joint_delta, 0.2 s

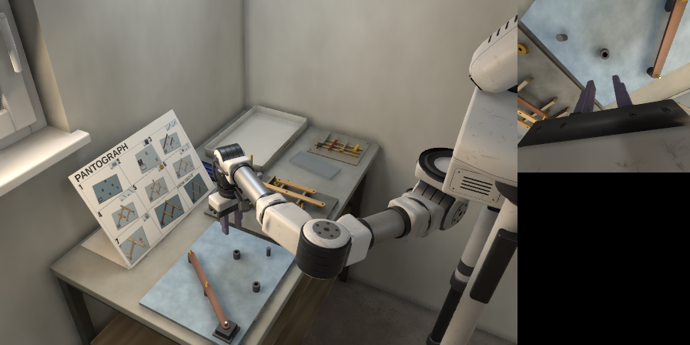R joints -69 98 90 104 83 88 -13, 719 143 101, 0 1 -100, 37 93 1, 32. Torso joints 600. Camera 227 890 928, 39 -71 -59, -87 -48 1

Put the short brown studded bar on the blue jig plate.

R539506494543491499365500
